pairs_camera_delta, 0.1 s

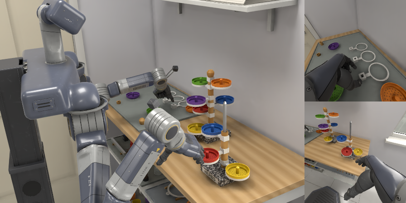R 76 170 1063, -22 67 71, 90 -14 41, 96, tips 15 -12 123, 21 106 124, 4 106 125, -13 107 122, -28 104 102. L 94 -17 1910, 48 71 51, 44 31 -85, 22, tips 15 -21 125, 16 -72 126, 6 -44 74, -10 -41 66, -22 -39 60. Base. Camera 1631, -7 -93 -37

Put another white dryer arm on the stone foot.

R: position x=+0 y=+0 z=+0 rotation rx=+0.1 ry=+0.0 rz=+0.0 thumb thumb_x=+0 thumb_y=+0 thumb_z=+0 | L: position x=+12 y=+14 z=+11 rotation rx=-0.1 ry=-0.4 rz=-0.1 grip=-1 thumb thumb_x=+0 thumb_y=+0 thumb_z=+0 index index_x=+0 index_y=+0 index_z=+0 middle middle_x=+0 middle_y=+0 middle_z=+0 ring ring_x=+0 ring_y=+0 ring_z=+0 little little_x=+1 little_y=-1 little_z=-1 | base forward=+0 left=+0 turn_left=+0.0
